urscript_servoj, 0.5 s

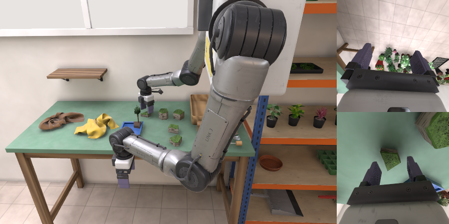R joints 11 35 9 53 33 -74 -72, 388 -614 49, 0 0 -100, -69 72 0, 64. L joints 8 -7 -35 79 -1 -89 36, 379 -17 55, 0 0 -100, 0 100 0, 94. Torso joints 570. Base. Camera 157 697 710, 7 -89 -46, -100 -6 -2
servoj([0.1849, 0.6136, 0.1641, 0.9181, 0.5816, -1.2974, -1.2614]) # right
rq_move(81) # right
servoj([0.1357, -0.1155, -0.6134, 1.3756, -0.0156, -1.5530, 0.6222]) # left
rq_move(0) # left
set_torso([0.570])
set_base([0.000, 0.000, 0.0000])

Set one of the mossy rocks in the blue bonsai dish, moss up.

servoj([0.2118, 0.6059, 0.1531, 0.8541, 0.5743, -1.2576, -1.2810]) # right
